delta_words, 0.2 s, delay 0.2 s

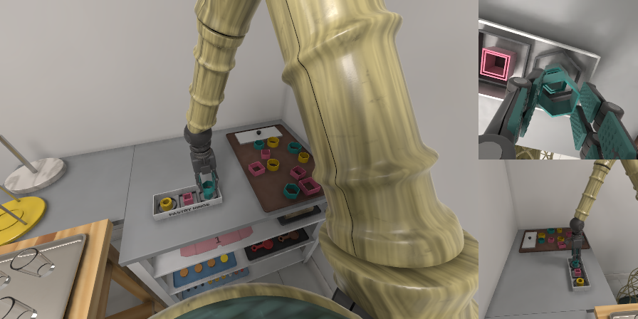R -124 551 493, 2 100 -1, 95 -2 32, 43. Base. Head -24 41. Camera 1479, 0 66 75, 100 0 0

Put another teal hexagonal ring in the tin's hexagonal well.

R left 7 down 6 near 2 tipaway 0 close 4 B500500500
